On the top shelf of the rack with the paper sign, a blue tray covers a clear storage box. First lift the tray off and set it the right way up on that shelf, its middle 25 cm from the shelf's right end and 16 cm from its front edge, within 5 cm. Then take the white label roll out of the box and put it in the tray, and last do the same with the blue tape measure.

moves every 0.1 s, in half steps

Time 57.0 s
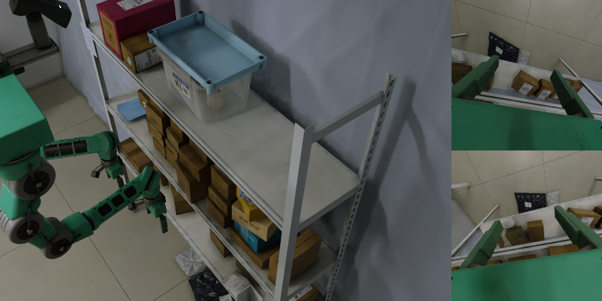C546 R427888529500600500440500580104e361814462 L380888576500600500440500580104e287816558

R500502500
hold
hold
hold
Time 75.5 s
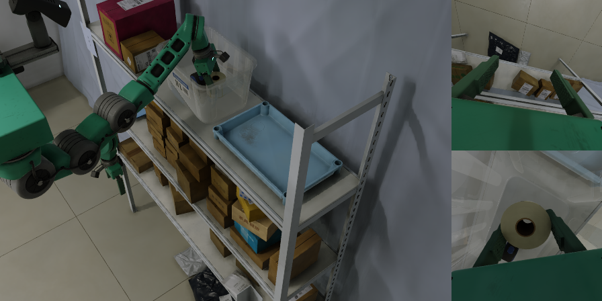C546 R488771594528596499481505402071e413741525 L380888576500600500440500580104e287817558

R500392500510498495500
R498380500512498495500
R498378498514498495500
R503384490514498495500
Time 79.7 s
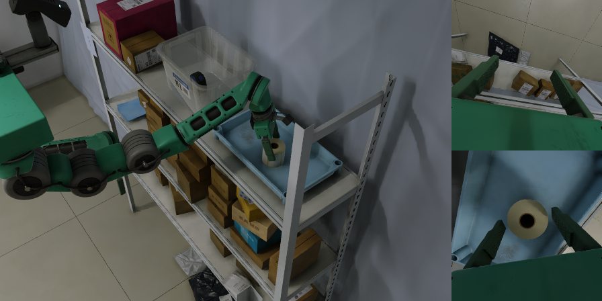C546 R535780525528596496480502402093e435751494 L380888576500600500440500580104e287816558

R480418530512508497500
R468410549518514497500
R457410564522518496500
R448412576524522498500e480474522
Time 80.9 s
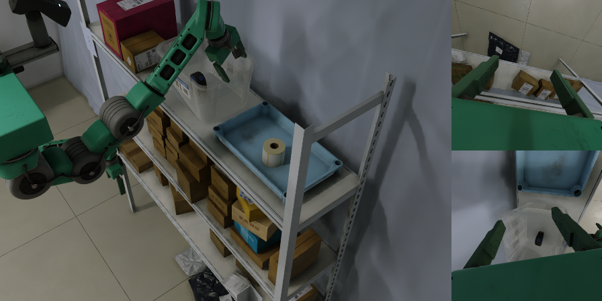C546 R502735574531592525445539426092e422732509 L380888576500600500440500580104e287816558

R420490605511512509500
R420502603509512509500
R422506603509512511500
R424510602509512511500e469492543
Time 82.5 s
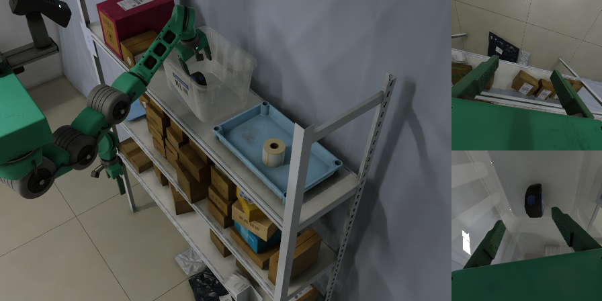C546 R470770619514596526425527440093e409736528 L379888576500600500440500580104e287817558

hold
hold
hold
R500506500500502500478
R498514500500504502500
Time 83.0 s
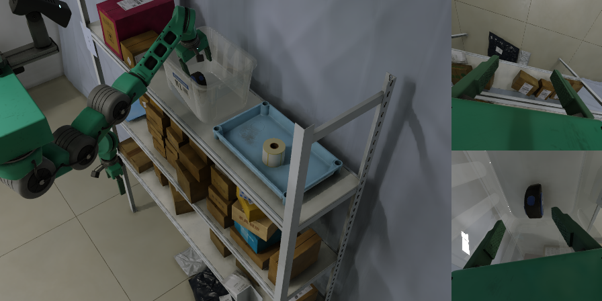C546 R470771619514595526425528440092e409736528 L380888576500600500440500580104e287817558

R498528500500504506500
R498538502500504506500
R498550500500504506500
R496552500500502506500
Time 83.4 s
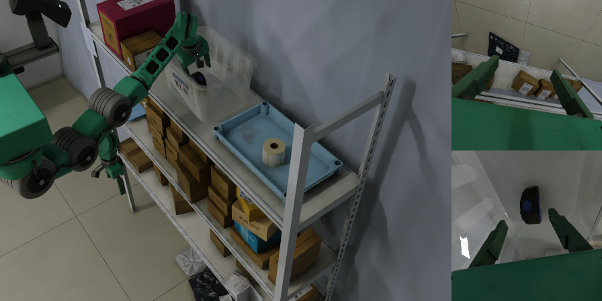C546 R470778619511596526422525443076e409740528 L380888576500600500440500580104e287817558

R498548500
R500540502
R500530500502500502500
R500520500
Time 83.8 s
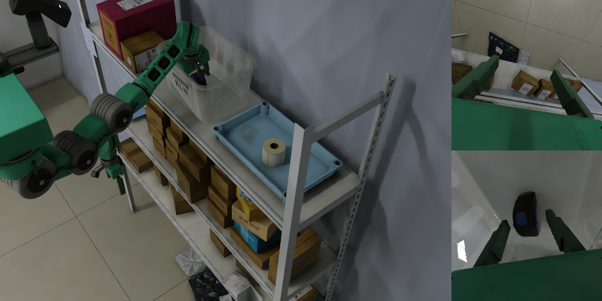C546 R469786619509596526421523443071e409745528 L379888576500600500440500580104e287817558

hold
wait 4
R500500500500500500460
R500500500500500500460
R500500500500500500460
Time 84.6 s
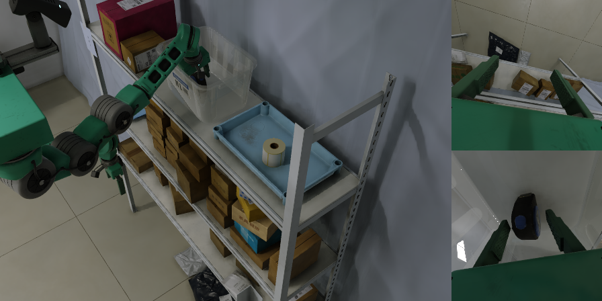C546 R470787619509596527421523443070e409746527 L380888576500600500440500580104e287817558

hold
hold
R500500500500500500460
R500500500500500500460
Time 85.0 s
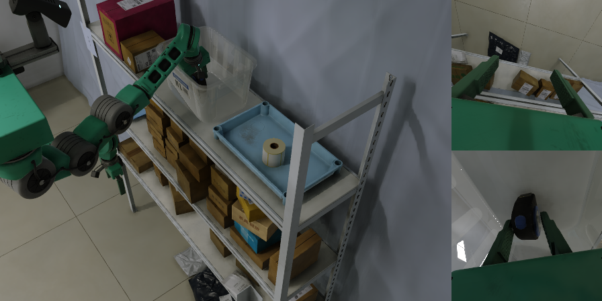C546 R470787619509596527421523443046e409746527 L380888576500600500440500580104e287817558

R500500500500500500460
R500502500498500500461
hold
R500502500500500500500
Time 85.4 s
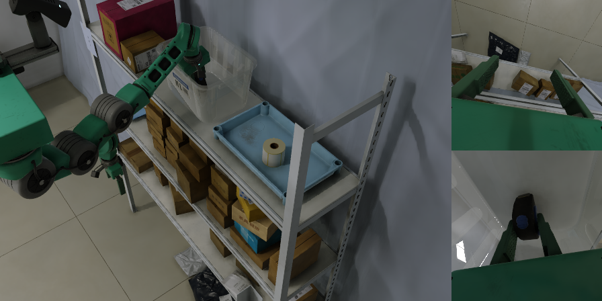C546 R470787619509596526421523443032e409744528 L380888576500600500440500580104e287817558

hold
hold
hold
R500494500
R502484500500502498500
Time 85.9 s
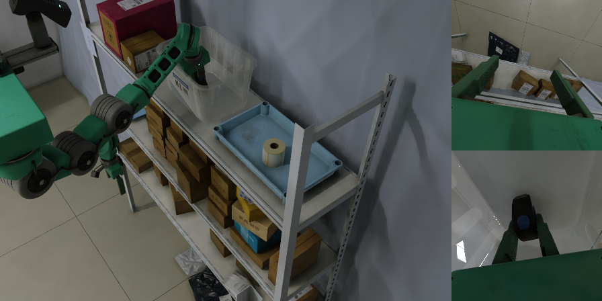C546 R469787619509596526421523443032e409745528 L380888576500600500440500580104e287817558

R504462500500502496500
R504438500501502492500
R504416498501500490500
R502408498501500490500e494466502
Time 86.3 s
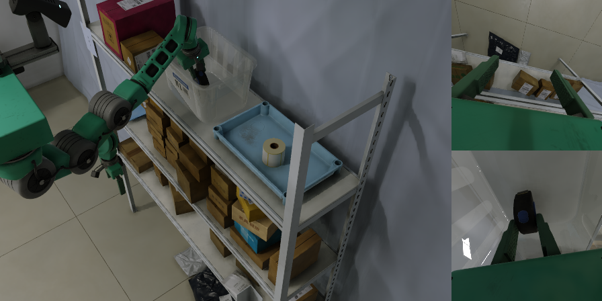C546 R470777619513595527422527444034e409741528 L379888576500600500440500580104e287817558

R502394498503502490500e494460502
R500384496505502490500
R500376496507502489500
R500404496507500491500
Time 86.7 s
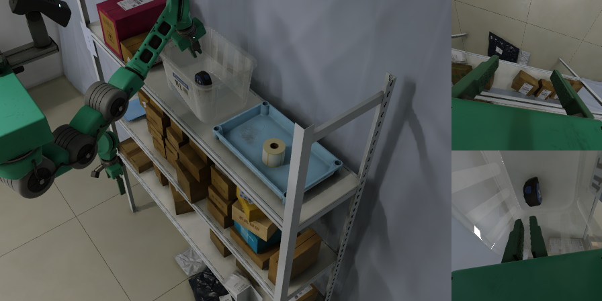C546 R470754618521593530423534446009e407731528 L379888576500600500440500580104e287817558

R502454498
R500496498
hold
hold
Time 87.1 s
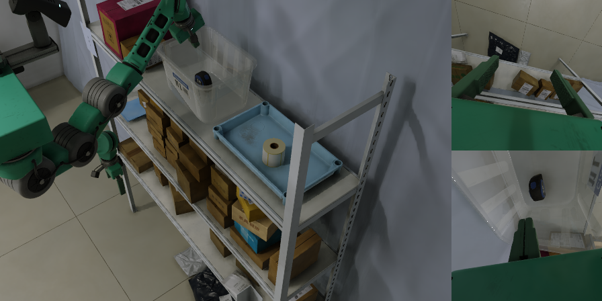C546 R470748618523592531424537446000e407729528 L380888576500600500440500580104e287817558

hold
R502508500500498500540
R504516502498498498540
R508534503496496496540
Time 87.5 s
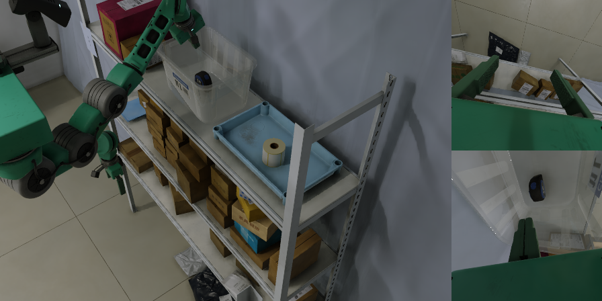C546 R471749618523592531425537445000e407730528 L380888576500600500440500580104e287817558

R510548505496494496540
R512564505494490494540
R515568507494490494540
R515566507494490494540
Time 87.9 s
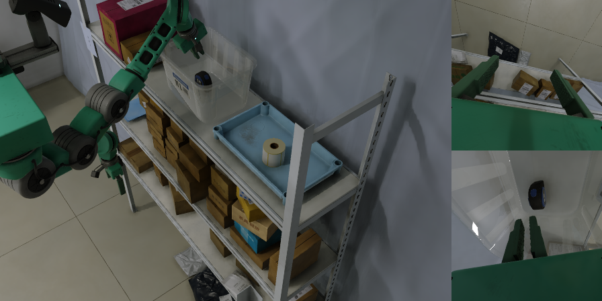C546 R473761619524593528429537439017e408736528 L380888576500600500440500580104e287817558

R515558507494492494540
R510540505496494496540
R506526504498496498536
hold
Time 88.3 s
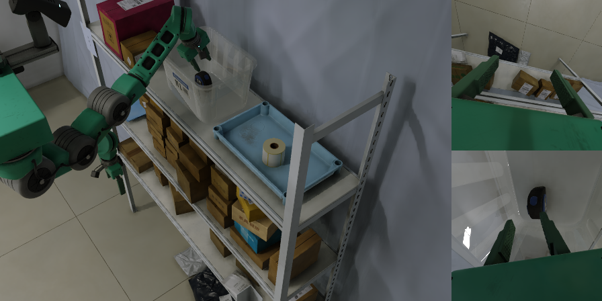C546 R475770620525593527433536435053e408739529 L380888576500600500440500580104e287817558

R500506500
hold
hold
hold
R500506500
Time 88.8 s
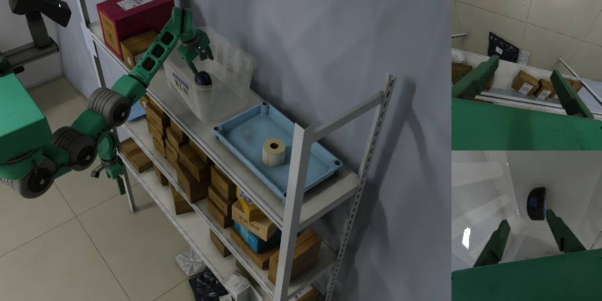C546 R475770620525593527433536435071e408740529 L380888576500600500440500580104e287817558

R500516500500502504500
R498530500500504506500
R498538500501506508500
R498546500500504506500
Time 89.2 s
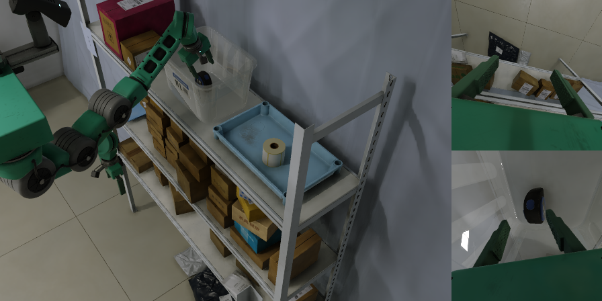C546 R475775620522594526431534437071e409741529 L380888576500600500440500580104e287817558

R498550498500502506500
R498548498
R498540500500500504500
R500530500
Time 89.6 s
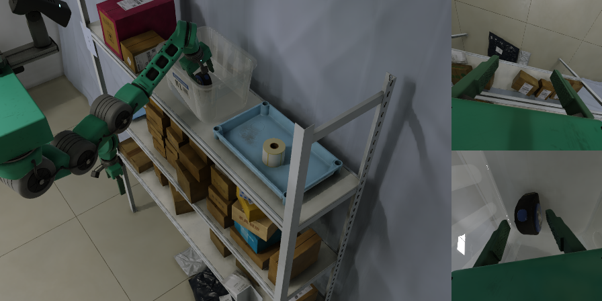C546 R475785620519594526429532437071e409746528 L379888576500600500440500580104e287817558

R500520500
hold
hold
hold
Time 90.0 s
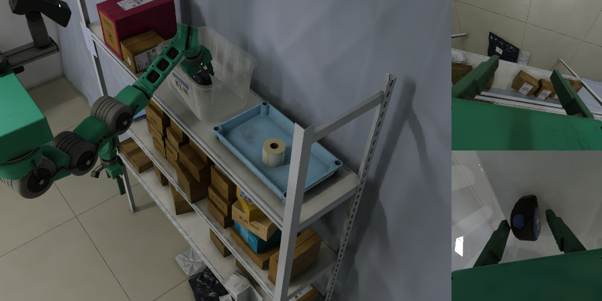C546 R475787620519595526429532437071e409747528 L380888576500600500440500580104e287817558

hold
R500500500500500500460
R500500500500500500460
R500500500500500500460
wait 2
R500500500500500500460
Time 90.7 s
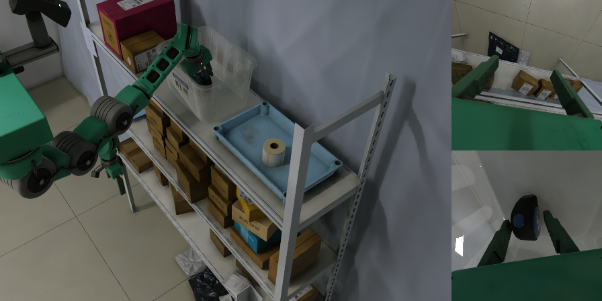C546 R475787620519595526429532437057e409747528 L380888576500600500440500580104e287817558

R500500500500500500460
R500500500500500500460
R500500500500500500460
R500502500500500500490
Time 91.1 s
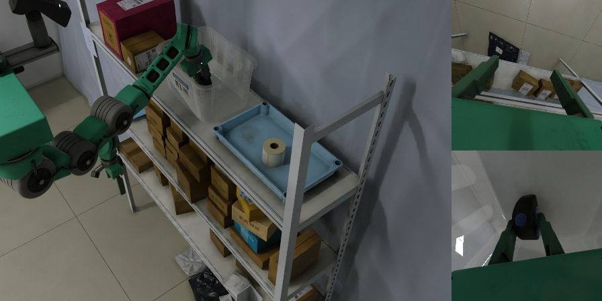C546 R475787620519595526429532437040e409747528 L380888576500600500440500580104e287817558

R500506500500500500490
R500506500500500500490
R500506500500500500490
R500506500500500500490
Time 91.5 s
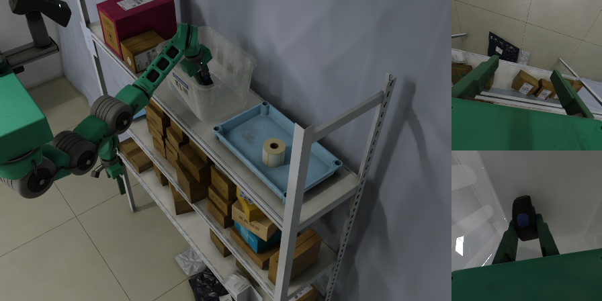C546 R475787620519595526429532437032e409747528 L380888576500600500440500580104e287817558

R500506500500500500490
hold
hold
hold
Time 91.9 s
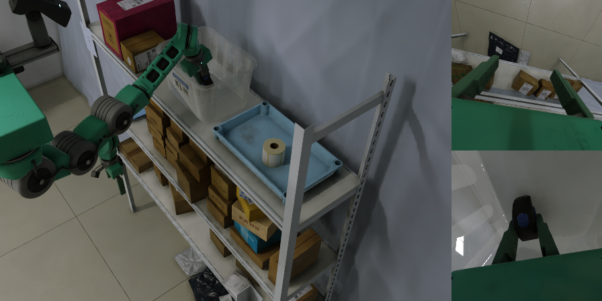C546 R475787620519595526429532437032e409747528 L380888576500600500440500580104e287817558

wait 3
R500498500
R500486498
R500466498500502498500
R502440500502502494500
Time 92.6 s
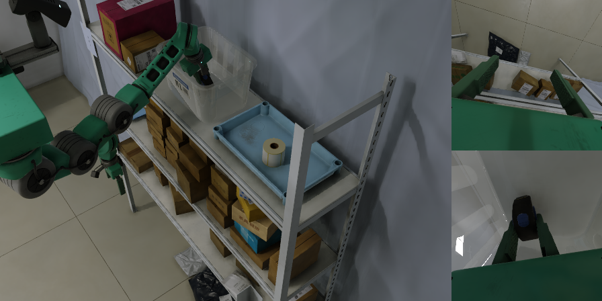C546 R475784620519595526428532438032e409745528 L379888576500600500440500580104e287817558

R502418500503500492500
R502404500503500492500
R502390498505500492500
R502384498507502491500
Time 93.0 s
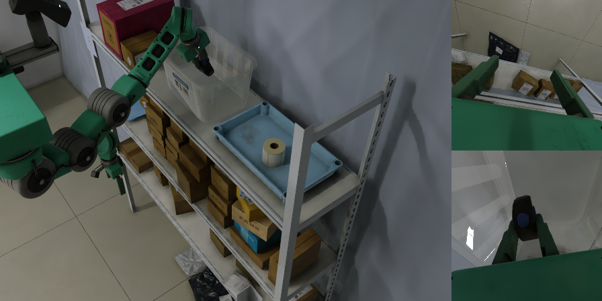C546 R475766620525593528430537439032e408738528 L380888576500600500440500580104e287817558

R502376494509502491500
R501372492509500491500e500450496
R510386477507500491500
R521410460507500493500
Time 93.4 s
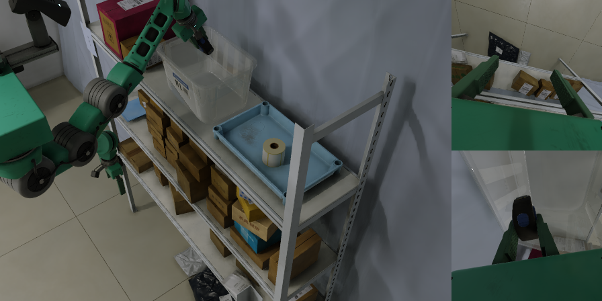C546 R476742618530589533432545442032e408729527 L380888576500600500440500580104e287816558

R537442433
R549466412502500498500
R562488393
R567498382
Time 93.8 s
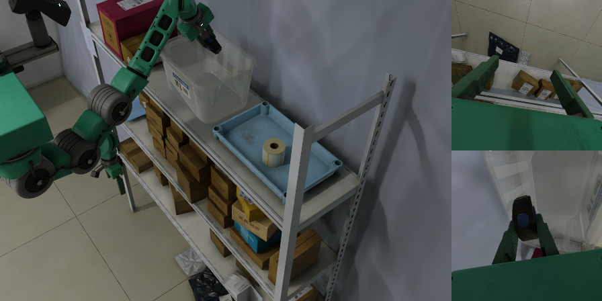C546 R484734601533588535434548443032e412732520 L379888576500600500440500580104e287816558

R571504378
R571504380
R571504380
R569508380498502500500
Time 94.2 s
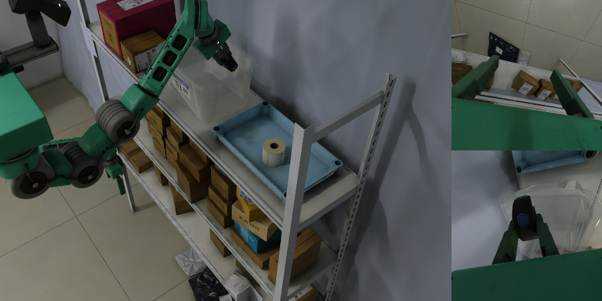C546 R498734577532588535433548443032e419737508 L379888576500600500440500580104e287816558

R561522391494502504500
R552542404491500511500e533512459
R540572423485500519500e528506472 Le500506500
R527598440480500526500
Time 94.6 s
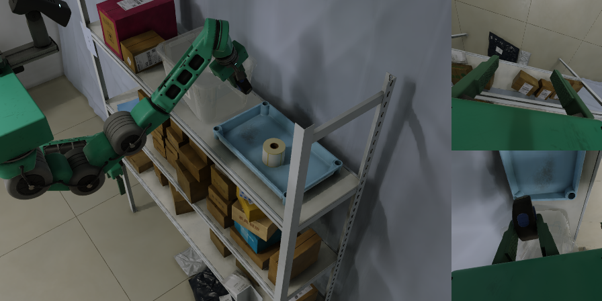C546 R509743557526592530430539440032e425739500 L380888576500600500440500580104e287817558

R516618453474500532500
R511626459472498532500
R507622467476498530500
R504614478480498524500
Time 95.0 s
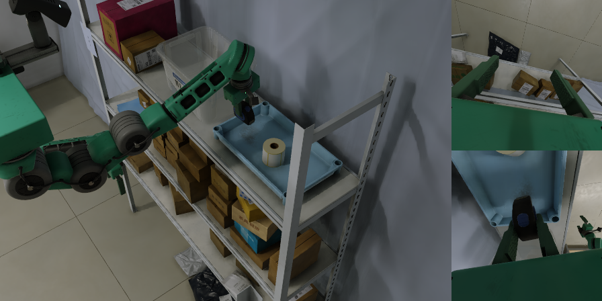C546 R511768548504599513425512435032e430737499 L380888576500600500440500580104e287817558

R503596486487500517500
R499580492491500511500
R500562496
R500544500496500502500
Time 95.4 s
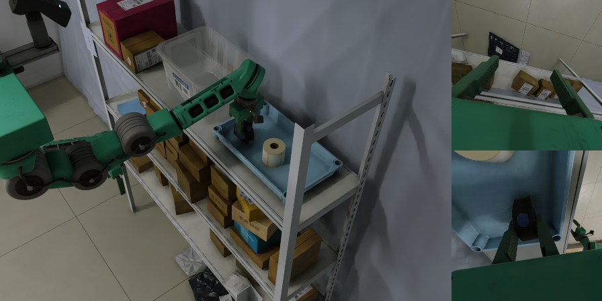C546 R511785546495600506424500434032e432741500 L379888576500600500440500580104e287817558

R500524502
R500510500
hold
hold
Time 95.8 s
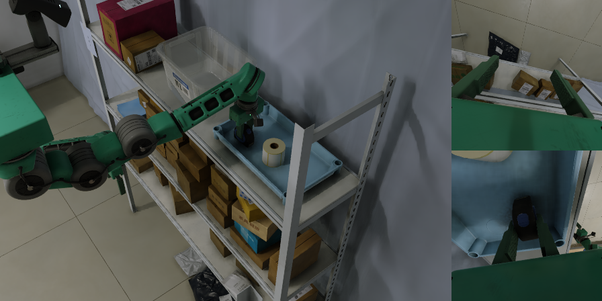C546 R511788546495600506424500435032e432743500 L380888576500600500440500580104e287817558

R498508500500500502533
hold
hold
hold
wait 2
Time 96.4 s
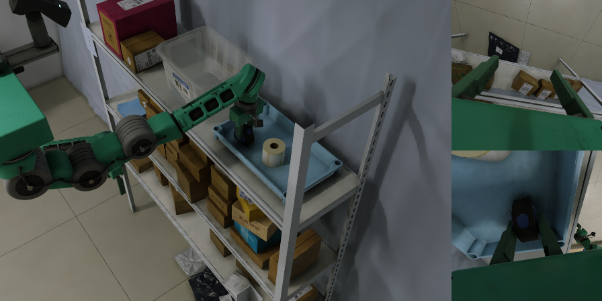C546 R511789546494600505424499435041e432743500 L379888576500600500440500580104e287817558

hold
hold
hold
hold
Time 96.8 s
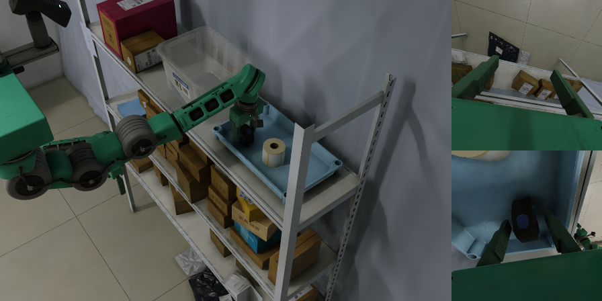C546 R511789546494600506424499435065e432743500 L380888576500600500440500580104e287817558

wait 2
R500492500
R500482500502500498500
R502464500504500496500e498496496
R500452498504500494500e496494496
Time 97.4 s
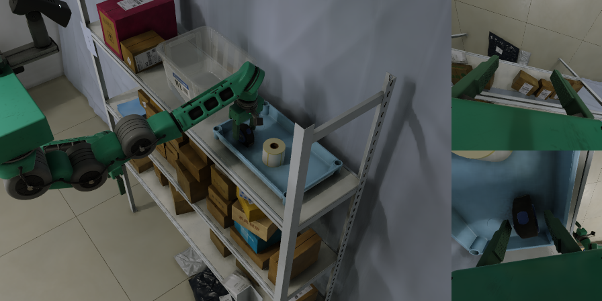C546 R511785546496600507424501435065e432742500 L380888576500600500440500580104e287817558

R496434496505500492500e489490493
R489426491507500489500e481494487 Le500500500
R478424482511500487500
R470420476513502485500
